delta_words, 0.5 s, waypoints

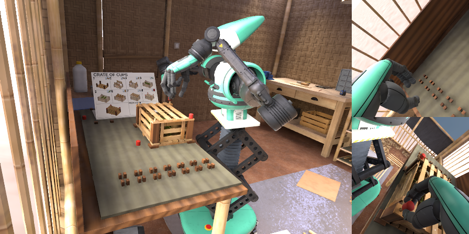R -9 330 1327, 1 100 -2, 42 -2 -91, 12, tips 15 34 124, 24 61 125, 5 62 124, -10 42 56, -22 42 51. L 12 179 782, 0 100 0, 99 0 13, 25, tips 15 -27 125, 23 -67 125, 7 -66 126, -10 -40 66, -21 -39 59. Base. Camera 512, 2 32 95, 100 -8 0

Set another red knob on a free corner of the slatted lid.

R down 6 away 1 tipnear 1 tipright 1 close 12t500516495i499491497m500491496r500500501l500500500 L right 0 close 1t500500500i500500500r500500500l500500500 B500500500
